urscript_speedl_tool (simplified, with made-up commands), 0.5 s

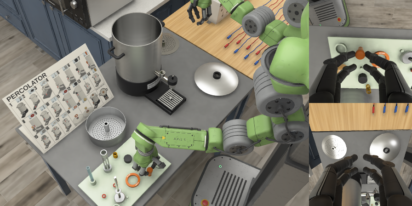R 217 986 1216, 0 100 0, 75 0 -67, 12, tips 19 -14 146, 18 14 147, -18 14 147, -18 -14 146. L -23 1194 554, 0 100 0, -66 0 -75, 21, tips 19 17 147, 18 -20 147, -18 -17 146, -18 15 147. Base. Camera 1256, 1 81 59, 100 -1 0

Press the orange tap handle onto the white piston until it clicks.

right: speedl(in_tool([0.000, 0.000, 0.000, 0.00, 0.00, 0.00]), a=5)
right: rq_move(231)
right: set_thumb([0.000, 0.000, 0.000])
right: set_index([0.000, 0.000, 0.000])
right: set_middle([0.000, 0.000, 0.000])
right: set_ring([0.000, 0.000, 0.000])
left: speedl(in_tool([0.000, 0.000, 0.000, 0.00, 0.00, 0.00]), a=5)
left: rq_move(207)
left: set_thumb([0.000, 0.005, 0.000])
left: set_index([0.000, -0.005, 0.000])
left: set_middle([0.000, 0.015, 0.002])
left: set_ring([0.000, -0.014, 0.000])
set_base([0.000, 0.000, 0.000])
